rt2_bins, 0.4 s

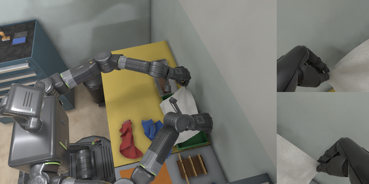R 743 -119 225, 27 0 -96, 96 -1 27, 0, tips 15 40 126, 21 53 126, 3 49 127, -12 47 122, -28 49 109. L 748 119 217, 28 -1 -96, -96 2 -28, 0, tips 15 -40 125, 22 -52 126, 4 -51 125, -12 -47 121, -27 -48 110. Base. Camera 431 -357 1037, 7 51 -86, 97 -23 -6

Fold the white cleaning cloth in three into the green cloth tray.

0 125 128 134 128 128 128 255 128 128 128 128 128 128 128 128 128 128 128 128 128 128 128 125 128 134 129 131 130 255 128 128 128 128 128 128 128 128 128 128 128 128 128 128 128 128 128 128
